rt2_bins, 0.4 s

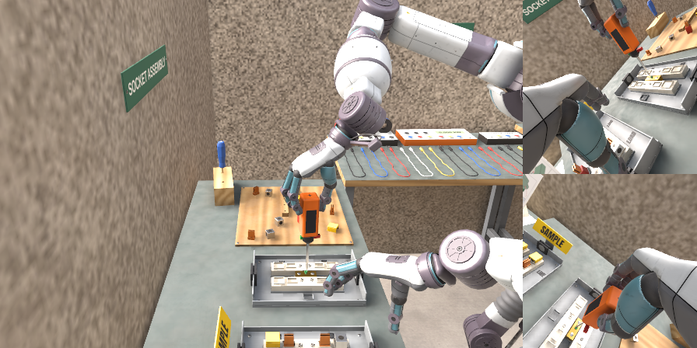R 669 127 1086, 3 -1 -100, 98 21 3, 36, tips 22 29 153, 34 86 154, 9 86 155. L 557 345 971, 31 -4 -95, -84 45 -30, 119, tips 21 14 152, 30 -130 154, 6 -130 154. Base. Camera 698 1068 1592, 9 -91 -41, -100 -9 -1

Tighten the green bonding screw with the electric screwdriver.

0 129 126 127 128 128 128 209 128 126 128 129 129 128 128 128 128 128 128 128 128 128 128 0 128 128 128 128 128 128 128 128 128 128 128 128
